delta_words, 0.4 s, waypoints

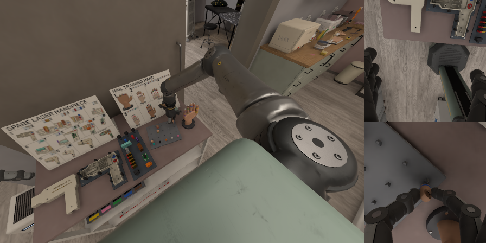R -68 706 536, 2 100 4, 39 -4 92, 12, tips 0 -15 145, 23 96 134, 0 15 147, -23 96 134. L -490 358 37, 0 100 0, 82 0 57, 126, tips 0 76 145, 23 -74 147, 0 -74 147, -23 -74 147. Base. Head -35 53. Camera 748, 0 80 60, 100 0 0

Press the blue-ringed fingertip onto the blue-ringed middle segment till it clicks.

R up 77 tipaway 0 close 12t500507497i500492506m500487495r500492506 L right 0 tipaway 0 B500500500
